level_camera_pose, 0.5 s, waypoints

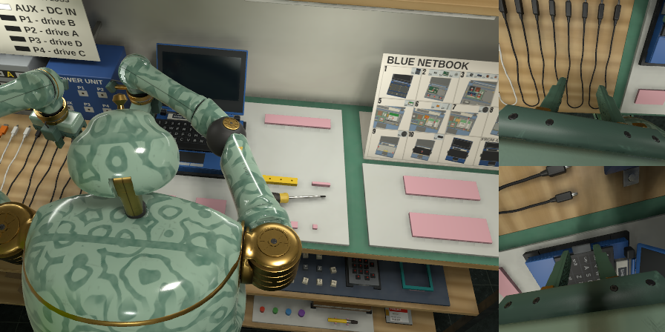R -253 941 832, 1 100 0, 8 -1 100, 38. L -421 871 704, 1 100 6, 97 1 -26, 52. Base. Camera 1842, 3 80 60, 100 -3 0
R437735458501600500508499600038 L395718426501600506597501474052 B500500500

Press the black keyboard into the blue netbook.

R459735456500600501508499600038
